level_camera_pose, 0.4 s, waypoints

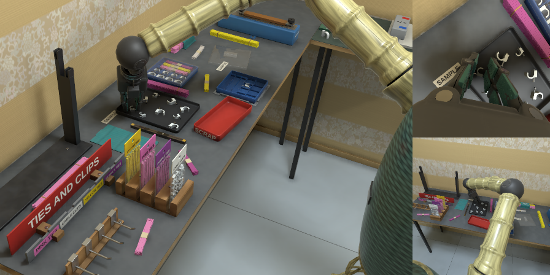R -162 809 1228, -8 91 41, 98 0 21, 23. Base. Camera 841, 5 60 80, 100 -8 0
R459702557492591541598500521023 B500500500

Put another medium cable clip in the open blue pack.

R462695558491591541598500521018
